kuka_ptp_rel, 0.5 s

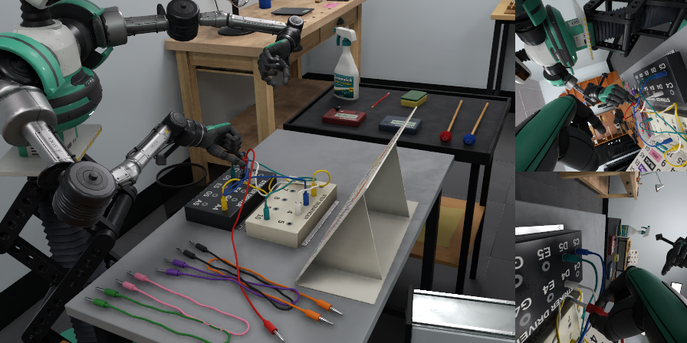R joints 50 42 -77 122 10 -49 -9, 460 5 935, 76 -9 -64, 12 99 0, 2, tips 16 35 124, 16 58 126, 7 46 63, -10 43 56, -22 42 50. L joints 95 30 -120 30 0 110 -6, 563 202 1074, 26 -86 -43, 95 30 -1, 8, tips 15 -30 124, 15 -63 125, 6 -43 74, -10 -40 66, -22 -39 59. Torso joints 314. Base. Camera 580 -1249 1550, -6 89 -46, 100 3 -7

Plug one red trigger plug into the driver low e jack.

R: PTP_REL {A1 -3.18, A2 0.20, A3 -0.24, A4 -0.79, A5 -8.30, A6 2.01, A7 1.27}
R: GRIP(0.0)
L: GRIP(8.5)
